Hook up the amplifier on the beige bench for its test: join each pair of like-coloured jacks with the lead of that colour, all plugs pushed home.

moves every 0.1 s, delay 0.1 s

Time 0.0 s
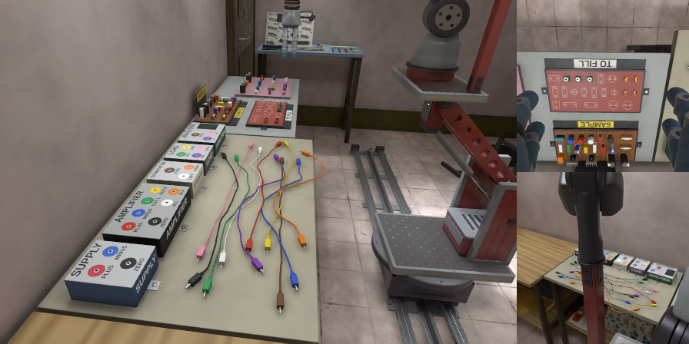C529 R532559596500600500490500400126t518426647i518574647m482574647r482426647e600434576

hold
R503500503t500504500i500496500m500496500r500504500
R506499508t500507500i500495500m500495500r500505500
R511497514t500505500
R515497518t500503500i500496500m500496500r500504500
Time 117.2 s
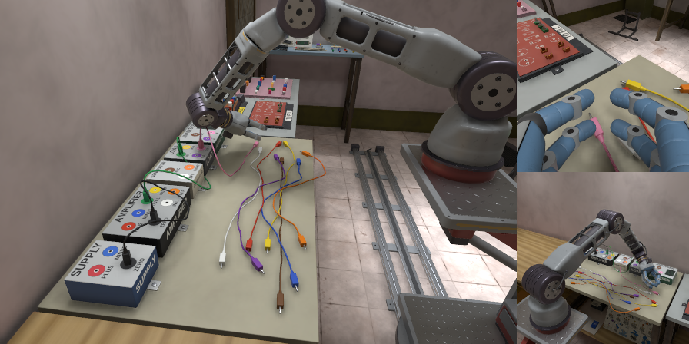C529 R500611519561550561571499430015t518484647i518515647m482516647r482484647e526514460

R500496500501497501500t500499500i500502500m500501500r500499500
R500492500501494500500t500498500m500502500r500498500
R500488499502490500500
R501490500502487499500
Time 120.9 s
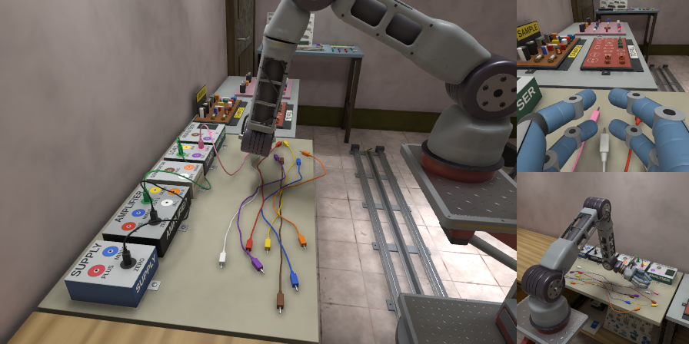C529 R504610509506531595600500494012t518486646i518514647m482514647r482486647e528500445

R500504499500501500500
hold
hold
R500502498500502500500
R499504496500503500500
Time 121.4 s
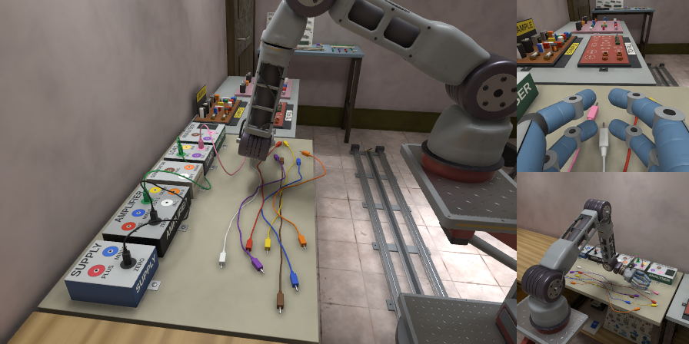C529 R504611509507531595600500493012t518486646i518514647m482514647r482486647e527502445

R499506495500505500500
R499507496500506500500
R499510497500505500500
R500511498500504500500
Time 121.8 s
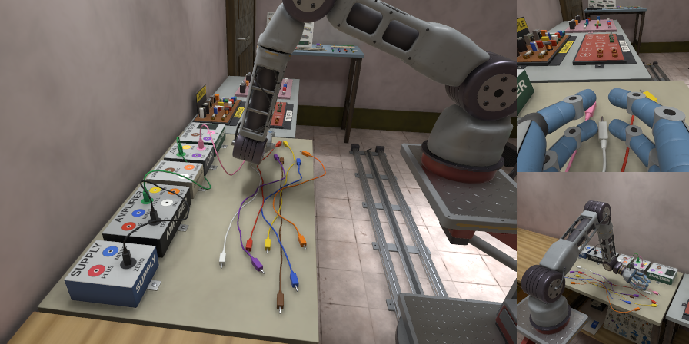C529 R503614507514531594599500485012t518486646i518514647m482514647r482486647e525506443

R500512499
R499511500500501500500
R500509500
R500507500
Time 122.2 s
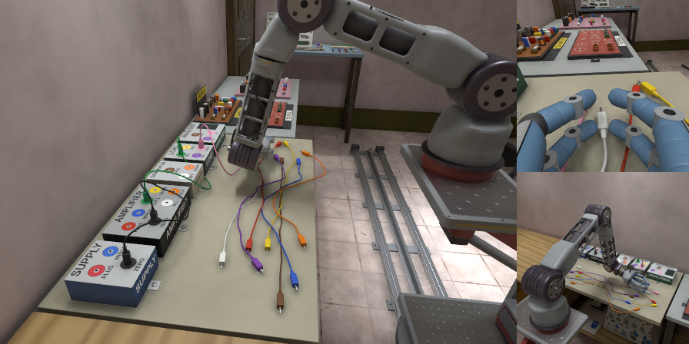C529 R503618507517531594598500483012t518486646i518514647m482514647r482486647e523510443

R499504500
R497503500
R497502500
R498502501
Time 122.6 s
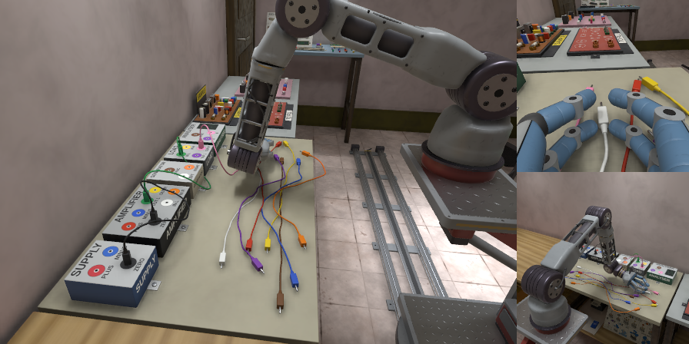C529 R503620507516531594598500483012t518486646i518514647m482514647r482486647e523512443

R499503501
R500504500t500501500i500498500m500498500r500502500
R502503499t500505500i500495500m500499500r500505500
R503501499i500495500
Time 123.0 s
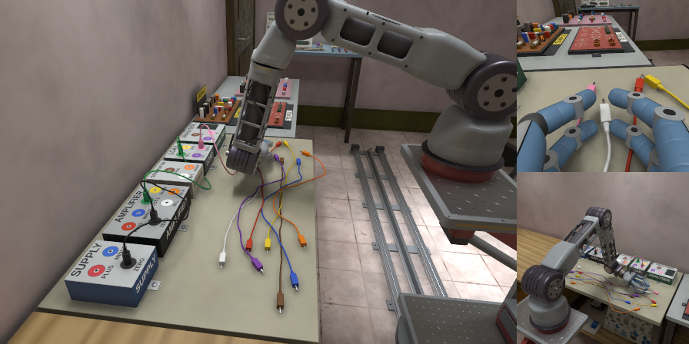C529 R502621507516531594598500483010t518487646i518513647m482514647r482486647e523512443

R503501500t500505500i500494500r500507499
Rt500505500i500494500r500508499
Rt500505500i500494500r500508499
Rt500505500i500494500m500501500r500507499
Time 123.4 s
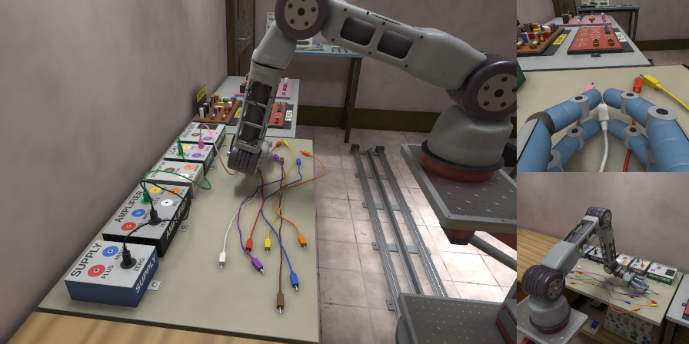C529 R503621507516531594599500483000t518493647i518507647m482513647r482489648e523512443

R501499501496500500500t500506500i500493499r500508499
R502498502492500501500t500506499r500509498
R502498502490500502500t500504499i500495498m500499500r500507498
R500498501491500501500t500509495i500485493m500489496r500511494
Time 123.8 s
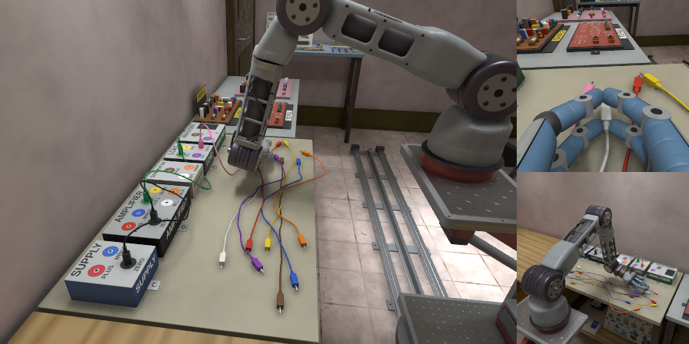C529 R503621507516537591599500483000t518495648i518507649m482515647r482495648e525507445

R500499501t500510495i500483492m500486495r500512494
R500499501497500500500t500512494i500481491m500485494r500514493
R500498501497500501500t500512494i500480490m500484494r500515492
R500494500497501501500t500513493i500479489m500483493r500516491
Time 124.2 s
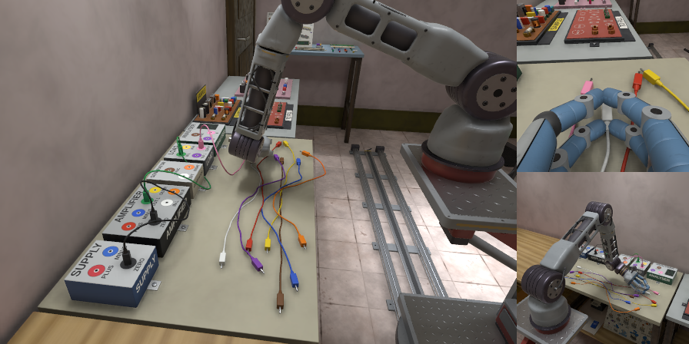C529 R503620507515544588599500483000t518495648i518506649m482513647r482496647e526504446

R501489499t500514493i500478489m500482493r500517491
R500485497499500500500t500515493i500477488m500481492r500518490
R499478492497501502500t500516492i500475487m500480491r500519489
R497472487495502503500i500474486m500479490r500521488
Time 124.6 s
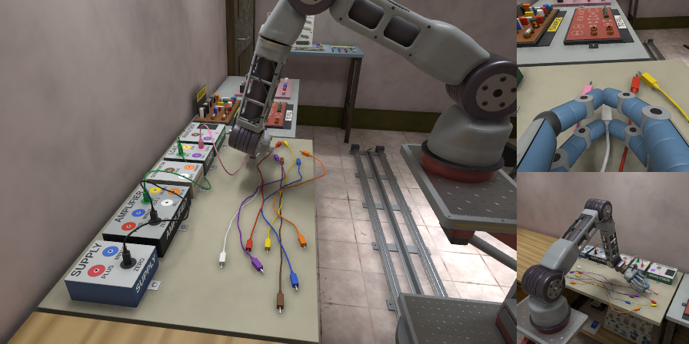C529 R503616507515547587598500483000t518496647i518506648m482512647r482496647e529497445

R494466479492504505500t500517491i500473485m500478490r500522488
R489464472490506507500t500518490i500472484m500476489r500523487
R485464465487507509500t500519490i500471483m500475488r500524486
R483468462486508509500t500520489i500470482m500474487r500525485
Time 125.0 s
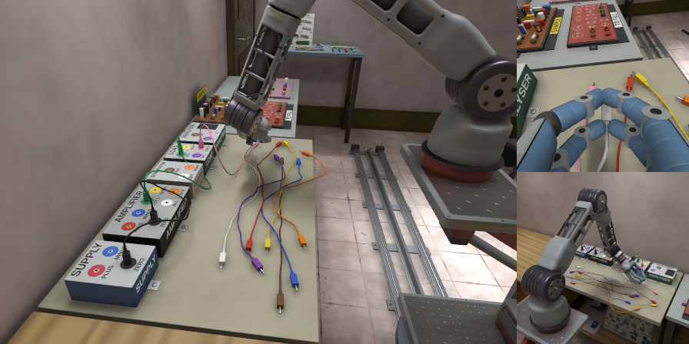C529 R500602497516558580597506476000t518496647i518506648m482512647r482496647e538482440

R481473462485508510500i500468481m500473486r500526484
R480478463485508510500t500521488i500467480m500472485r500528483
R480481464485508510500t500522487i500466479m500471484r500529482
R479484466485508509500t500523486i500465477m500470483r500530480
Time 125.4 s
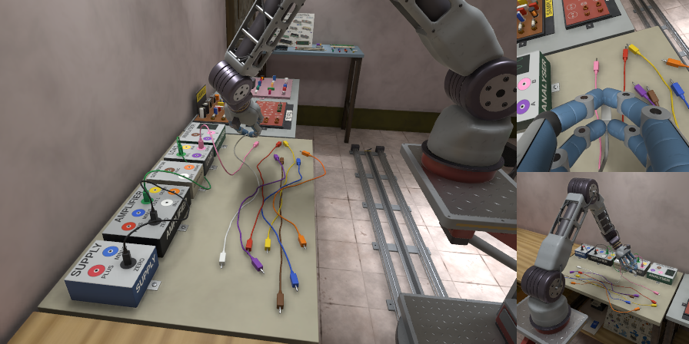C529 R493592481515575564592513464000t518496647i518505648m482512647r482496647e546473435

R479486468484508509500t500524486m500469482r500531480
R479489469484508510500t500524485i500463475m500468481r500532478
R480491471485508510500t500525484i500462474m500467480r500533477
R480493473485508510500t500526484i500461473m500466479r500534476
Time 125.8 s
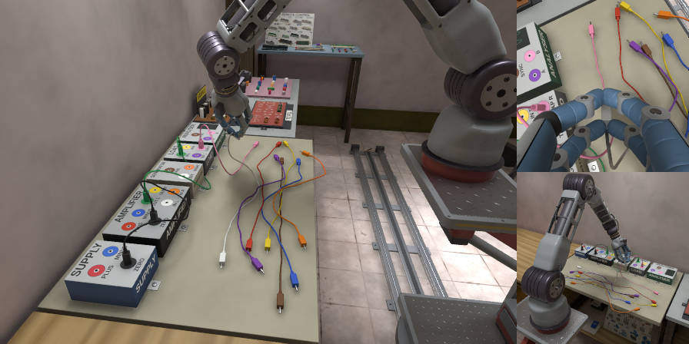C529 R484587467510589545585516450000t518496647i518505648m482512647r482496647e549469434

R480495476485507510500t500526483i500460472m500465478r500535475
R480496478485508510500t500527483i500459471m500464477r500536474
R480499479485508510500t500528482i500459469m500463476r500536473
R480500481485508510500t500528481i500458468m500462475r500537472
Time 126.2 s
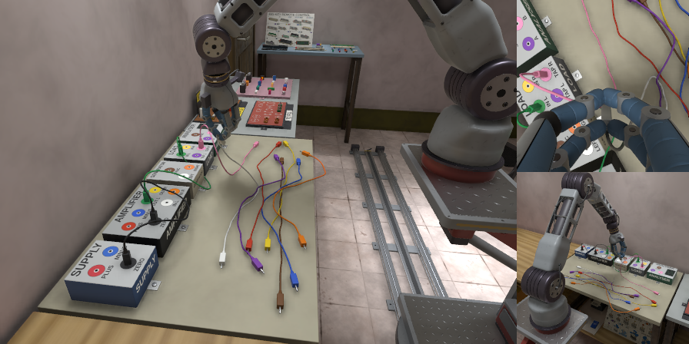C529 R475585457501597525577516438000t518496647i518505648m482512647r482496647e550468435

R481502483485507510500t500529481i500457467m500461474r500538471
R480503486485507510500t500530480i500456466m500460473r500539470
R480504488484508510500t500530479i500455464m500459471r500540468
R480505491484508510500t500531478i500454463r500541467
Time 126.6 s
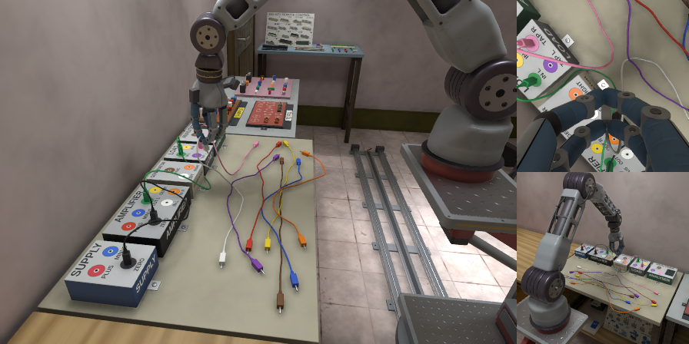C529 R467586449489599505568512428000t518497647i518505648m482512647r482496647e550469438

R481507494485508510500i500454462m500458470r500541466
R482509496486507510500t500532477i500453460m500457468r500542464
R484509500487507509500t500533476i500452459m500456467r500543463
R486508503489506507500i500452458m500455466r500544462
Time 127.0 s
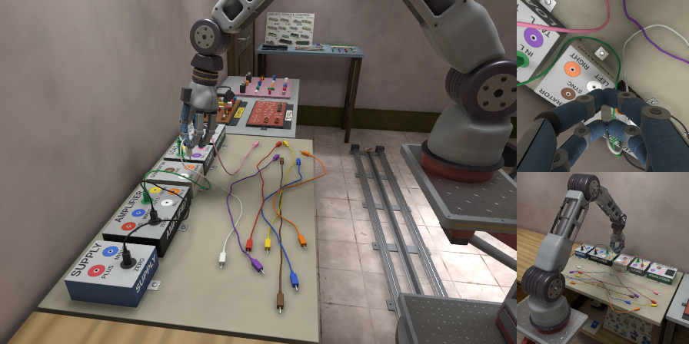C529 R459589446475596487559504419000t518497647i518505648m482512647r482496647e548471443

R488508505492504505500t500534475i500451457m500455465r500544461
R489508505495502504500t500534474i500450456m500454464r500545460
R493504503i500450455
hold
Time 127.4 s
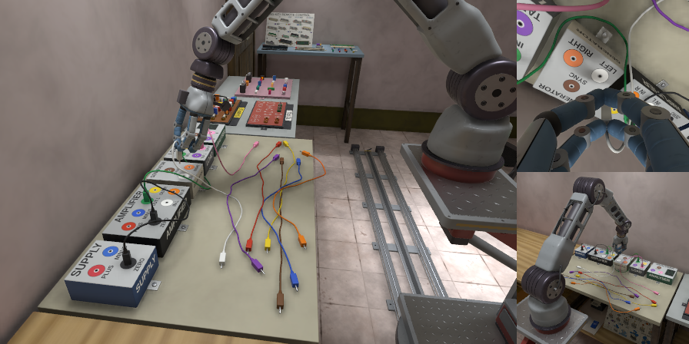C529 R454592448468592479554500416000t518497646i518506648m482512647r482496647e545474446

Rt500534474
hold
R501501501
R502504502
R503508504
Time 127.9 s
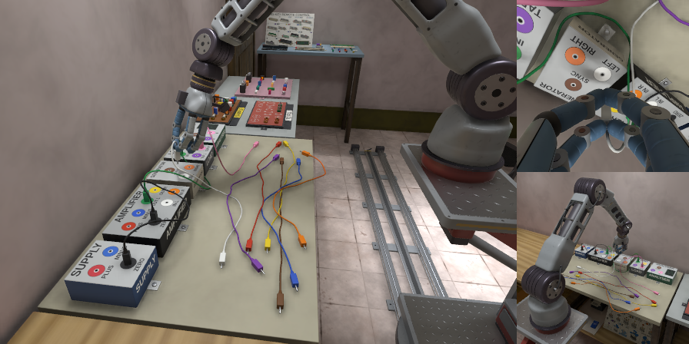C529 R454593448467592479554500416000t518497646i518506648m482512647r482496647e545475446

R503513504
R503515504
R502514503
R501512502
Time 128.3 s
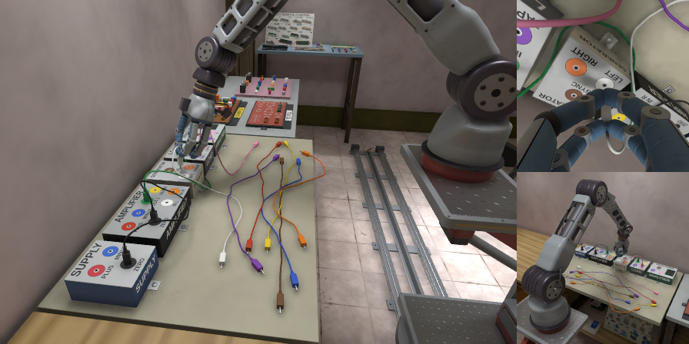C529 R455598450468592479554500416000t518497646i518506648m482512647r482496647e544477448

R500510501
R500508500
R500506500
R500506500
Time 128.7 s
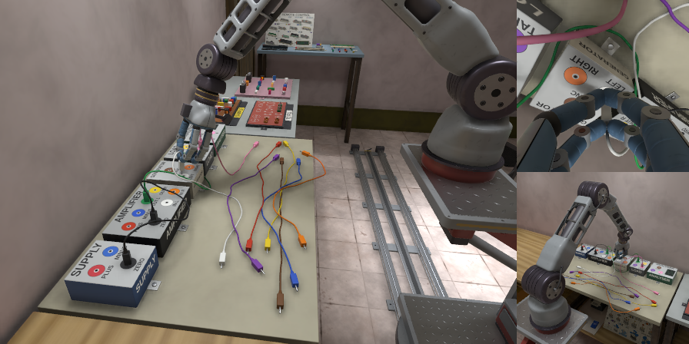C529 R455602450467592479554500416000t518497646i518506648m482512647r482496647e542479448

R500507500
R500507500
R501507499
hold
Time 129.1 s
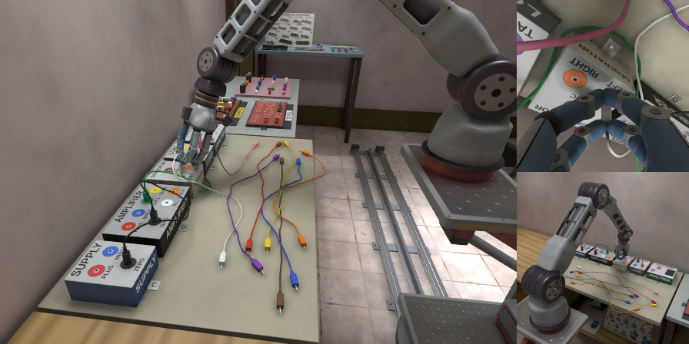C529 R455603450467592479554500416000t518497646i518506648m482512646r482496647e542479448

hold
R500502499
R500497499
R499496498
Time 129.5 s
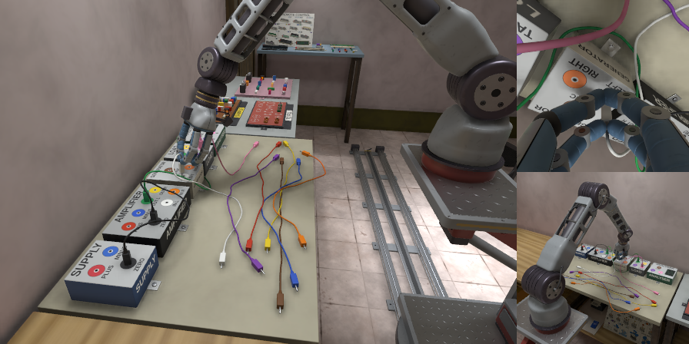C529 R455603450467592479554500416000t518497646i518506648m482512646r482496647e542479448

R497496498
R497501499
R499504500
R501507500
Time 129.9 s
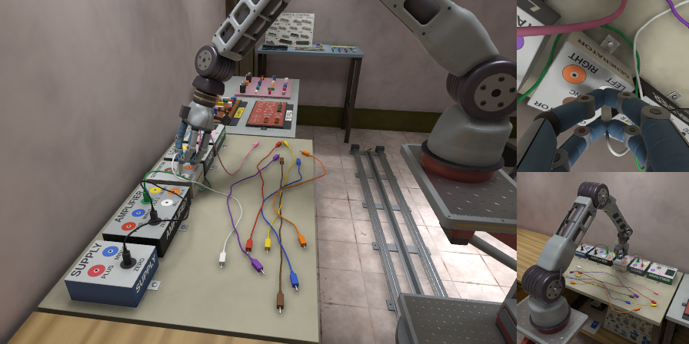C529 R454602450467592479554500416000t518497646i518506648m482512646r482496647e541480448

R501507500
hold
R500506500
hold
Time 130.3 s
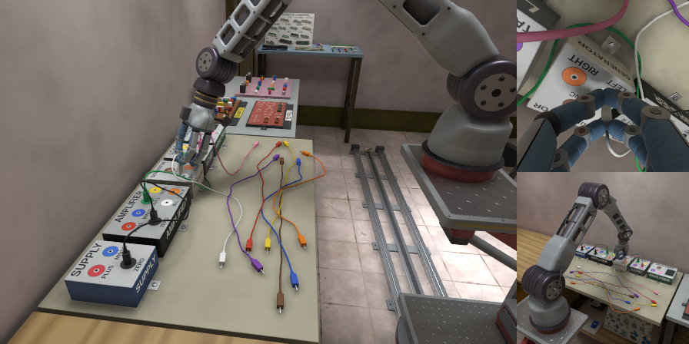C529 R454603450467592479554500416000t518497646i518506648m482512646r482496647e541480448

hold
R501502499
R501497500
R503496501
